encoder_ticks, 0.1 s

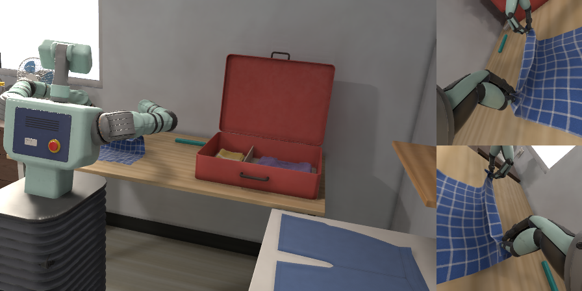R joints 87 37 -66 67 95 -61 21, 665 -42 105, 1 -1 -100, 72 69 0, 0, tips 14 37 102, 18 48 105, 3 48 104. L joints 96 56 -92 72 122 -44 -3, 666 178 105, 1 0 -100, -73 69 0, 0, tips 11 -40 102, 18 -46 105, 4 -44 103. Torso joints 187. Base. Camera -1209 -915 748, 93 22 -31, 25 -96 8
3037,2464,1294,2810,3129,1351,2286,0,14,37,102,18,48,105,3,48,104,3140,2683,1002,2867,3434,1550,2013,0,11,-40,102,18,-46,105,4,-44,103,187,0,0,2048

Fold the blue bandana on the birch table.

3029,2496,1282,2882,3117,1354,2331,0,16,58,91,17,30,96,4,41,101,3144,2718,988,2935,3409,1573,2041,0,16,-60,90,16,-29,96,4,-38,100,188,0,0,2048
